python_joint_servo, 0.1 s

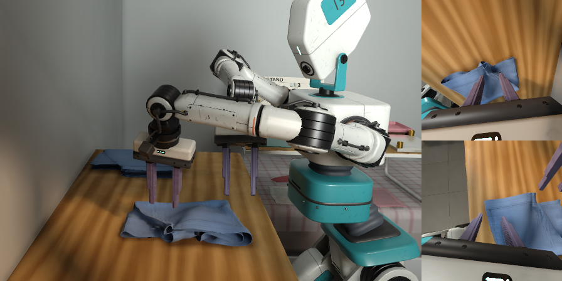R joints 119 0 -98 96 -66 56 24, 345 183 890, 5 41 -91, 94 -33 -10, 55. L joints 111 45 -105 72 124 -88 96, 537 245 891, -4 -36 -93, 94 -32 9, 43. Torso joints 199. Base. Camera 607 1384 1288, -15 -96 -22, -99 14 4
right.servo_j([2.077, -0.007, -1.719, 1.675, -1.146, 0.972, 0.411])
right.gripper.move(0.055)
left.servo_j([1.934, 0.792, -1.824, 1.254, 2.158, -1.530, 1.671])
left.gripper.move(0.043)
torso.move(0.199)
base.move(0.000, 0.000, 0.000)

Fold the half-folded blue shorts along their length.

right.servo_j([2.047, -0.077, -1.706, 1.591, -1.149, 1.003, 0.294])
left.servo_j([1.948, 0.833, -1.862, 1.289, 2.199, -1.492, 1.751])
torso.move(0.198)
